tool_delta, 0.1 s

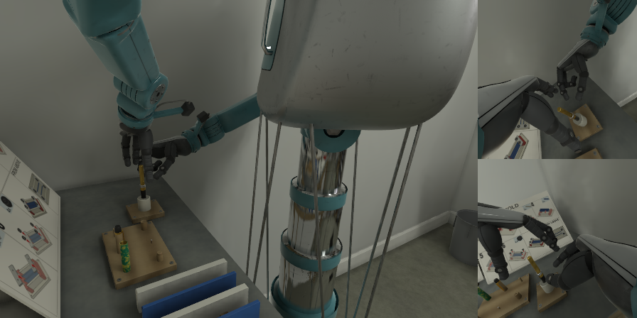R -204 276 656, -13 46 -88, -99 0 14, 9, tips 15 30 124, 15 64 125, 7 43 74. L -212 244 609, 0 100 1, 59 0 -81, 96, tips 15 12 123, 24 -106 124, 6 -106 125. Base. Camera 1157, 1 33 94, 100 -3 0

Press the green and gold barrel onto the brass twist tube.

R500500500500500500499t500500500i500500500m500500500 L500502491500500500499t500494501i500507501m500505500
